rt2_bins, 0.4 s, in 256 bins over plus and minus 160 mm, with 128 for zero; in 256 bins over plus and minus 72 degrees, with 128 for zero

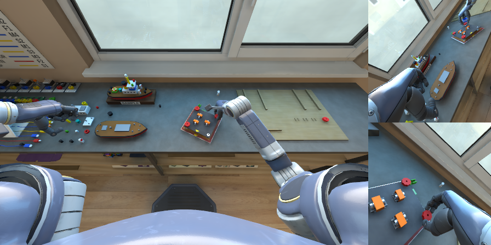R 516 -185 55, -1 1 -100, 100 -2 -1, 23, tips 15 28 124, 24 66 125, 6 66 125, -10 41 57, -22 41 52. L 344 420 232, 0 -1 -100, -88 48 0, 21, tips 17 -22 107, 17 -72 108, 6 -43 74, -10 -40 66, -21 -39 60. Base. Head 0 57. Camera 102 1 632, 54 0 -84, 0 -100 0

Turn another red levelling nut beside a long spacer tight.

0 129 128 128 128 127 47 233 128 124 129 129 130 128 127 129 128 127 129 127 128 128 128 128 128 128 128 128 128 200 128 128 128 128 128 128 128 128 128 128 128 128 128 128 128 128 128 128 128 128
